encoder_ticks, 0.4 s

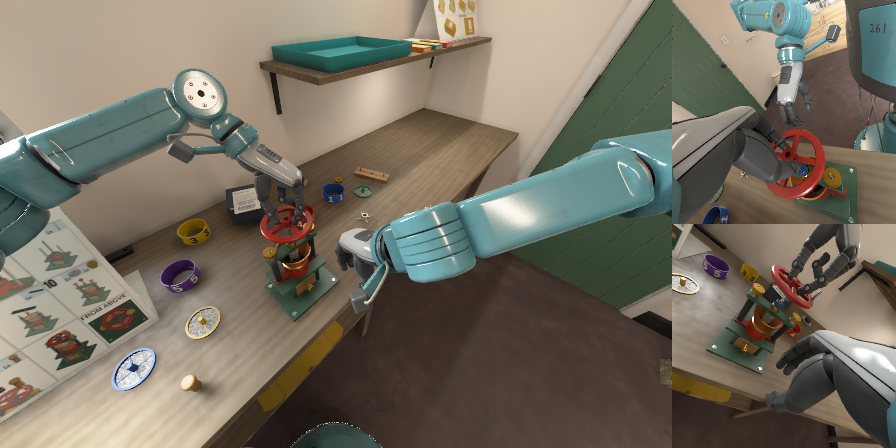R joints 112 30 -107 134 53 -68 87, 403 -36 150, 0 0 -100, 88 48 0, 38, tips 15 21 124, 23 73 126, 6 73 125. L joints 98 36 -79 87 120 -78 -37, 476 97 228, -20 0 -98, 2 100 0, 8, tips 15 -32 124, 15 -64 125, 6 -45 62. Torso joints 266. Base. Head 0 45. Camera 166 0 523, 71 0 -71, 0 -100 0
3328,2388,827,3572,2646,1274,3032,38,15,21,124,23,73,126,6,73,125,3166,2458,1151,3040,3418,1160,1632,8,15,-32,124,15,-64,125,6,-45,62,266,0,0,2048,2048,2560

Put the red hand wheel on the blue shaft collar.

3328,2387,827,3572,2646,1274,3033,38,15,21,124,23,73,126,6,73,125,3154,2456,1150,3039,3412,1164,1620,0,16,-41,122,17,-54,123,6,-45,62,266,0,0,2048,2049,2560
